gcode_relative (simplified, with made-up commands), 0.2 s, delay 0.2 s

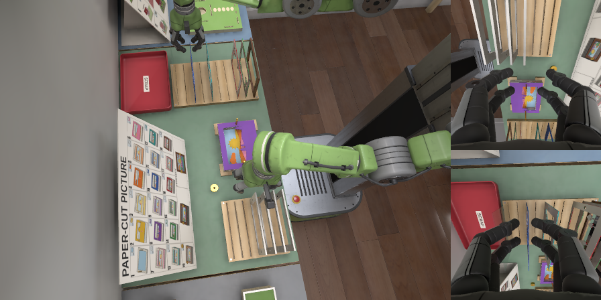R 619 -322 162, 0 0 -100, -100 -1 0, 19, tips 18 -18 146, 18 17 147, -18 17 147, -18 -17 147. L 478 171 172, 0 -1 -100, 100 0 0, 54, tips 18 41 147, 18 -29 147, -18 -28 147, -18 30 147. Base. Camera 621 342 941, -9 -34 -94, -99 13 5

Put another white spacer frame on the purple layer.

T1 G91 G1 X0.0 Y0.0 Z0.0 A0.0 B0.0 C0.0 S18.9
T2 G91 G1 X-1.1 Y29.6 Z-1.6 A0.0 B0.0 C0.0 S20.7
T2 M100 (thumb) 0.0 -7.3 0.0
T2 M100 (index) 0.0 3.1 0.0
T2 M100 (middle) 0.0 1.0 0.0
T2 M100 (ring) 0.0 -3.6 0.0
